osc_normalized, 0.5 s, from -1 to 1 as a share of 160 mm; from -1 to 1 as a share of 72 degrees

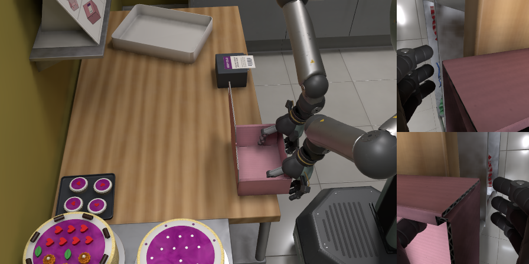R 454 9 832, 37 -11 -92, -93 -2 -37, 68, tips 0 -45 145, 23 41 147, 0 41 147, -23 41 147. L 461 180 822, 37 -2 -93, 93 -4 38, 62, tips 0 39 144, 23 -41 147, 0 -41 147, -23 -41 146. Base. Camera 737 1035 1992, -2 -69 -73, -100 5 -2

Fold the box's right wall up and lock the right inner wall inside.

[-0.004, -0.149, 0.000, -0.026, -0.001, 0.000, 0.16, 0.000, 0.013, -0.001, 0.000, 0.000, 0.000, 0.000, 0.000, 0.000, 0.000, 0.000, 0.000, -0.003, 0.001, -0.002, 0.004, 0.004, -0.001, 0.01, 0.000, 0.019, 0.000, 0.000, 0.000, 0.000, 0.000, 0.000, 0.000, 0.000, 0.000, 0.000, 0.000, 0.001, 0.000]
